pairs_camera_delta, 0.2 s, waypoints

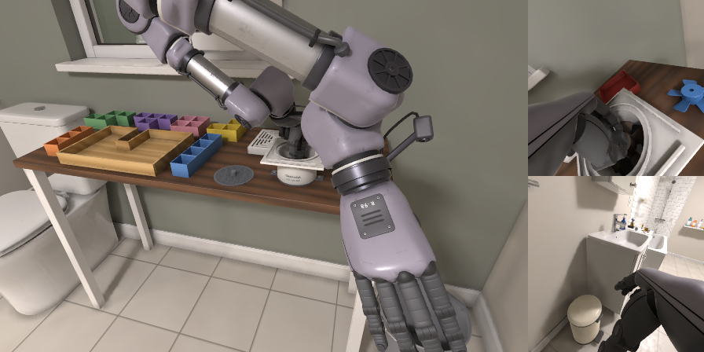R 179 133 338, 46 79 41, -11 51 -85, 96, tips 15 -12 123, 26 105 124, 5 106 125, -16 106 122, -40 102 103. L 89 -58 796, 4 86 50, -47 46 -75, 17, tips 15 -29 124, 22 -62 126, 5 -61 125, -12 -43 56, -28 -40 51. Base. Camera 427, -3 -86 -51

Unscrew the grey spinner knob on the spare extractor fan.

R: position x=+0 y=+0 z=+0 rotation rx=+0.0 ry=+0.0 rz=+0.0 thumb thumb_x=+0 thumb_y=+0 thumb_z=+0 | L: position x=+0 y=+0 z=+0 rotation rx=-0.6 ry=-25.1 rz=-14.6 grip=-14 thumb thumb_x=+5 thumb_y=-33 thumb_z=-14 index index_x=-2 index_y=+19 index_z=-7 middle middle_x=+0 middle_y=+15 middle_z=-7 ring ring_x=+0 ring_y=+1 ring_z=+1 little little_x=+0 little_y=+1 little_z=+1 | base forward=+0 left=+0 turn_left=+0.0
